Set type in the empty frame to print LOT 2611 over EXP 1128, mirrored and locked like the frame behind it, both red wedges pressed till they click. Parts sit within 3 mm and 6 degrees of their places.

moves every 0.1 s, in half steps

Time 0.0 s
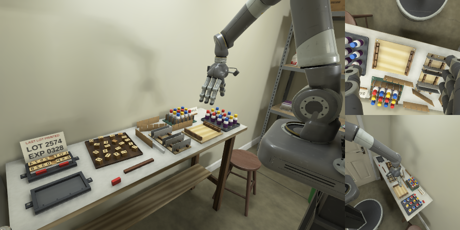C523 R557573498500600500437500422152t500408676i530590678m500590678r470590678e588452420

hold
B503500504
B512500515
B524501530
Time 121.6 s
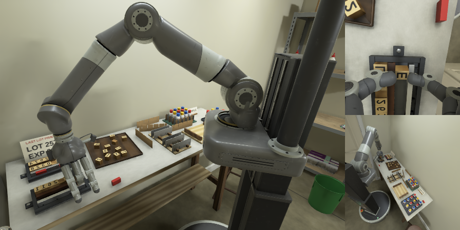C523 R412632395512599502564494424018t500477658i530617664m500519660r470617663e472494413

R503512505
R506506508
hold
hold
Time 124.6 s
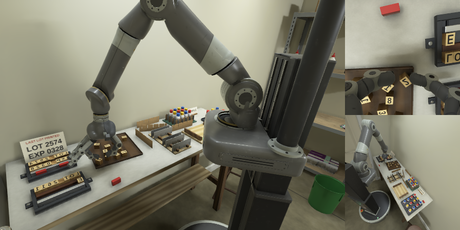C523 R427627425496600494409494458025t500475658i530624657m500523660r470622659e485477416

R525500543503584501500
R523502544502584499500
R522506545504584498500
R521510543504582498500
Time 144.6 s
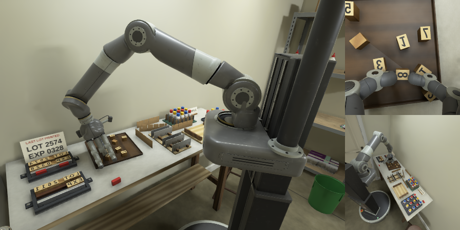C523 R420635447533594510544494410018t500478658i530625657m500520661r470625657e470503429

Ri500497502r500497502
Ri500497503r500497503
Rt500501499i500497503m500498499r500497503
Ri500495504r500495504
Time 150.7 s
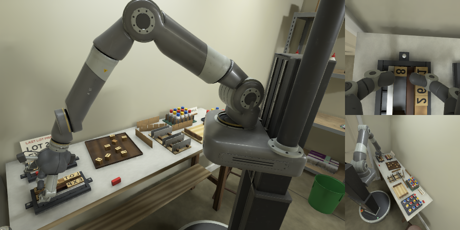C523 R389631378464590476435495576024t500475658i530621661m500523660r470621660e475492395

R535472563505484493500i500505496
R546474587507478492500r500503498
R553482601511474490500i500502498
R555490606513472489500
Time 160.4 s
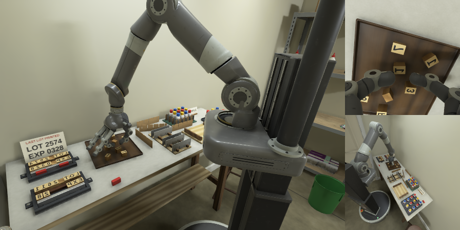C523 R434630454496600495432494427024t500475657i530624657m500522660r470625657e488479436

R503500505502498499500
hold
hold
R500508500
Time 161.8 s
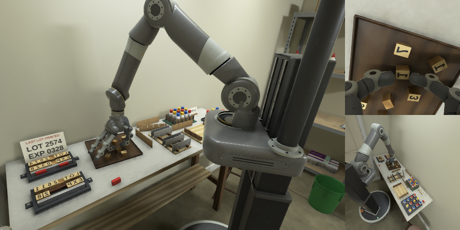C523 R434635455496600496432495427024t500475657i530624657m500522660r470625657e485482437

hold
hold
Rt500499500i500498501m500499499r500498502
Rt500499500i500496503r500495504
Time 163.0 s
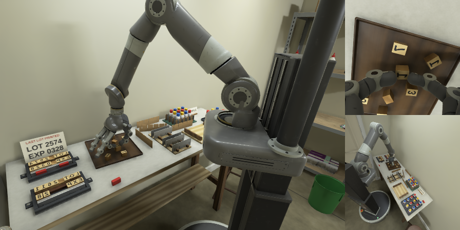C523 R434630454496600496430494429018t500478658i530617663m500519660r470616663e487479435

R473466444500536500500r500500501
R461472423500548500500
R454480409500558500500r500499501
R450486404500562500500r500502498e484508397
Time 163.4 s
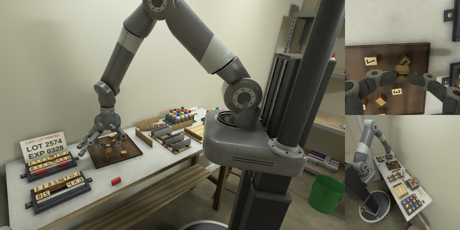C523 R426624438495600498410494458018t500478658i530617664m500519660r470617664e486477419

R448492401500564500500
R449498398500564500500
R451500402500564500500
R449500403500564500500
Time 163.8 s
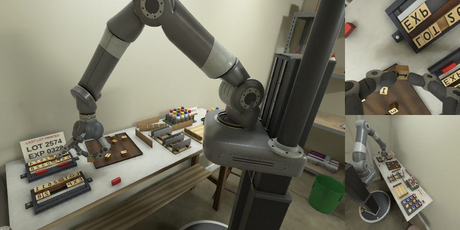C523 R414623417495600501400495506018t500478658i530617664m500519660r470615665e482482397

R449500403500564500500
R452504403500562500500
R454508409501560502500
R458512418501554502500
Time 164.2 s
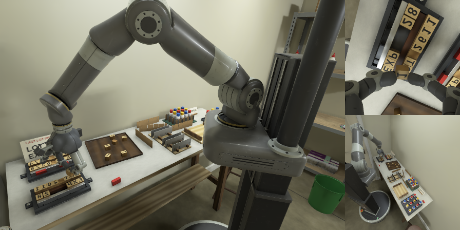C523 R403624396496600503414495552018t500478658i530617664m500519660r470615665e480492378

R462516425498548501500
R468516442498538501500
R479512461501526502500
R490506478501514502500
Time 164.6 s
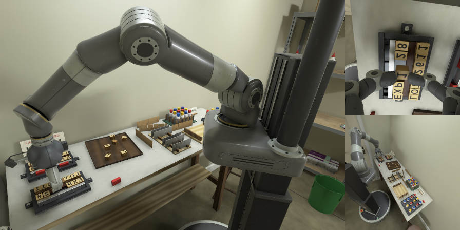C523 R396627383497600505433495574018t500478658i530617664m500519660r470615665e479502368

R497502493
R498500501498500501500
R501500502498500501500
hold
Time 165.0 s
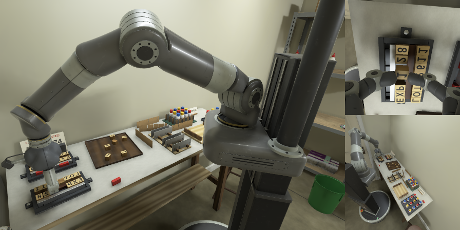C523 R395628382497600504435495576018t500478658i530617664m500519660r470615665e479503368

hold
hold
R502500504
R502502504
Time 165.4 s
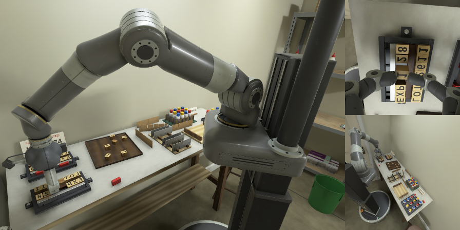C523 R396628382497600504435495576018t500478658i530617664m500519660r470615665e479503368

R502508504495500504500
R502516504493500508500
R504516503492500511500e502488508
R505514502492500511500
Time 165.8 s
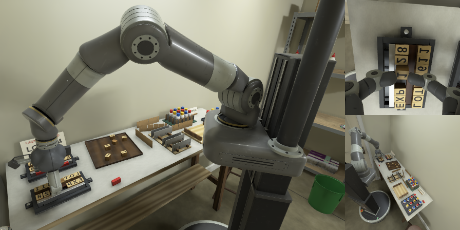C523 R396631383491600499435495576018t500478658i530617664m500519660r470615665e479501370

R505516497495500507500
R502518499
R497514499
R494506496
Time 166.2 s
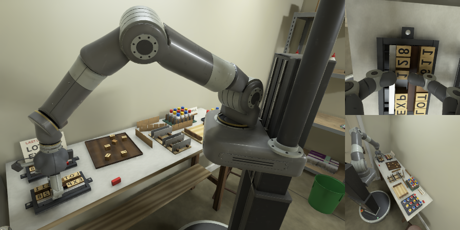C523 R396634382489599498436494576018t500478658i530617664m500519660r470615665e478501371

R494502496
R494502496
hold
hold
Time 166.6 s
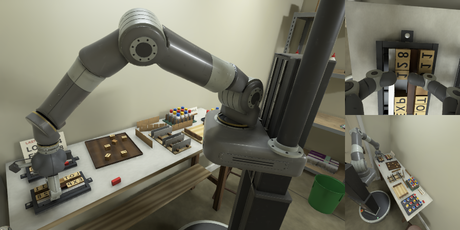C523 R395634381489599498436494576018t500478658i530617664m500519660r470615665e478502370

hold
Rm500499500r500503498
Rt500500499m500499500r500501500
Rt500498500m500502500
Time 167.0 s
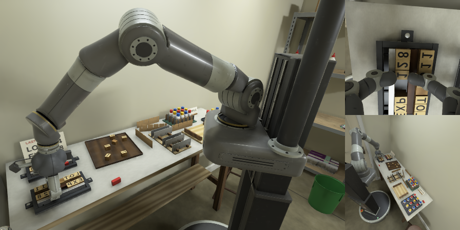C523 R395634381489599498436494576018t500478658i530617664m500519660r470616664e478502370

Rt500497500m500503500r500499501
Ri500501499r500501499
Ri500505496m500502500r500506495
Ri500506495r500507494
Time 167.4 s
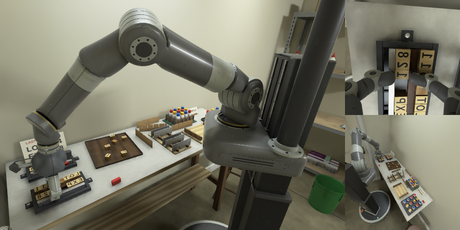C523 R395634381489599498436494576023t500475658i530619661m500522660r470618663e478502370

Ri500506495m500501500r500507494
R500498500
R500496500r500503497
R501490502500498500500i500501499
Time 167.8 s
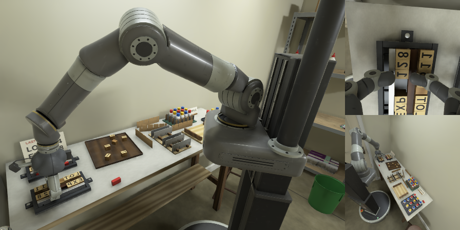C523 R395634381489599498435494576024t500475658i530624658m500523660r470624658e478502370

R503486505500494500500i500501499
R509482518500482500500
R520476537501462497500
R527474556503440496500
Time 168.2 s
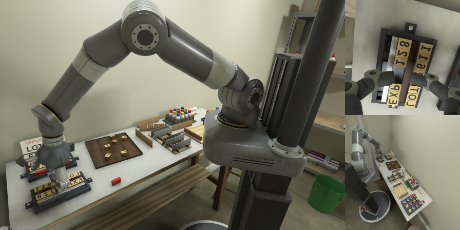C523 R398629387490599496420494560024t500475658i530624657m500523660r470624657e479497375

R533476569504424498500
R538484575504418498500
R539490577504416498500
R538496575504416498500
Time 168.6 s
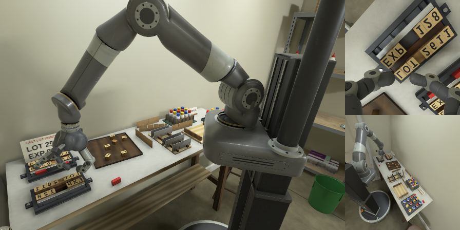C523 R407626403494600494400494501025t500475658i530625657m500523660r470624657e479487393

R538498575504414498500
R538498575504414500500e505480571
R539500577503416501500e509482569
R541502576503416501500
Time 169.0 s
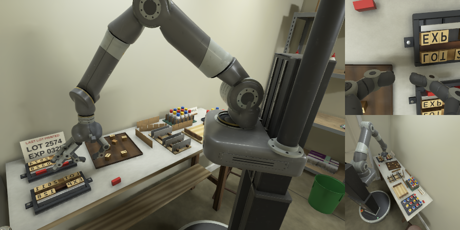C523 R416626420497600494420494440025t500475658i530625657m500523660r470624657e480482410

R539504577503416501500
R537508573504418503500
R536514569502422504500
R530514559501434502500
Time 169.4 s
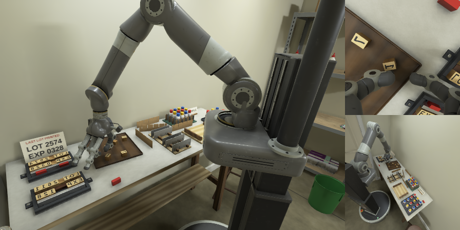C523 R424628435498600494470494405025t500475658i530625657m500523660r470624657e483481426

R522512541501454502500
R512508521500474500500
hold
R501500502
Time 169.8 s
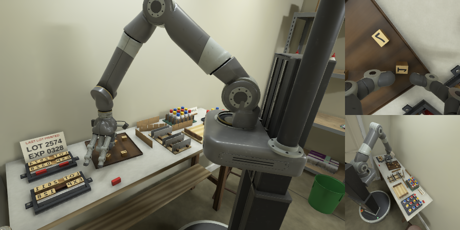C523 R426630439499600494487494401025t500475658i530625657m500523660r470624657e485481433

hold
hold
R500506500
R500514500
R500518500
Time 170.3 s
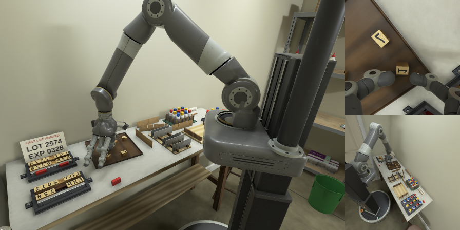C523 R426631439499600494486494401025t500475658i530625657m500523660r470624657e484482433

R502520499
R502516499
R500510500
hold
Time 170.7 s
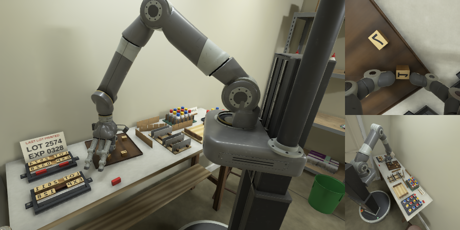C523 R426635439499600494486494401025t500475658i530625657m500523660r470624657e482484434

hold
hold
Rt500505500m500495500
hold
hold
